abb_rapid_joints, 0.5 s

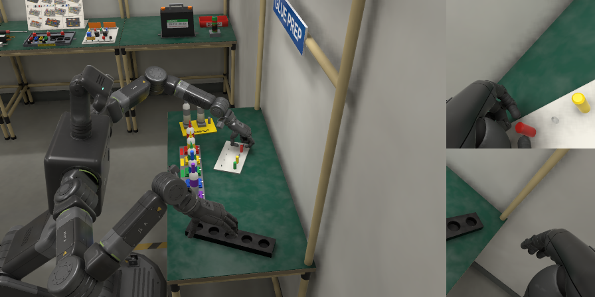R joints 127 81 -86 115 89 -83 29, 451 -368 1022, 0 0 -100, 100 9 0, 96, tips 15 -12 123, 21 106 124, 4 106 125, -13 107 122, -28 104 102. L joints 109 52 -119 78 92 -34 13, 643 339 781, 0 0 -100, -97 25 0, 15, tips 17 -26 107, 18 -68 108, 7 -44 74, -10 -40 66, -21 -39 60. Torso joints 179. Base. Camera 401 -1154 1898, 8 80 -60, 99 -10 0
T_ROB_R: MoveAbsJ [126.5,81.0,-86.1,114.8,88.6,-83.4,29.4], vmax, fine, tool0;
T_ROB_R: g_MoveTo 96.0;
T_ROB_R: Set_thumb [15.0,-12.0,123.1];
T_ROB_R: Set_index [21.1,105.6,124.2];
T_ROB_R: Set_middle [3.9,106.3,125.3];
T_ROB_R: Set_ring [-12.5,106.7,121.6];
T_ROB_R: Set_little [-28.1,104.4,102.2];
T_ROB_L: MoveAbsJ [108.8,52.2,-118.6,77.7,92.1,-34.0,13.3], vmax, fine, tool0;
T_ROB_L: g_MoveTo 15.2;
T_ROB_L: Set_thumb [17.2,-25.6,106.8];
T_ROB_L: Set_index [17.7,-67.7,108.2];
T_ROB_L: Set_middle [6.5,-43.8,74.1];
T_ROB_L: Set_ring [-9.6,-39.9,66.0];
T_ROB_L: Set_little [-21.2,-39.3,59.9];
Set_torso [179.0];
Set_base [0.0,0.0,0.0];

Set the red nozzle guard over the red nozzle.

T_ROB_L: MoveAbsJ [109.0,51.6,-120.5,77.4,92.7,-32.2,13.5], vmax, fine, tool0;
T_ROB_L: g_MoveTo 14.2;
T_ROB_L: Set_thumb [17.1,-27.1,106.8];
T_ROB_L: Set_index [17.7,-66.2,108.1];
T_ROB_L: Set_middle [6.6,-43.8,73.7];
T_ROB_L: Set_ring [-9.7,-39.5,65.6];
T_ROB_L: Set_little [-21.1,-39.3,60.0];
Set_base [0.0,-0.2,0.0];
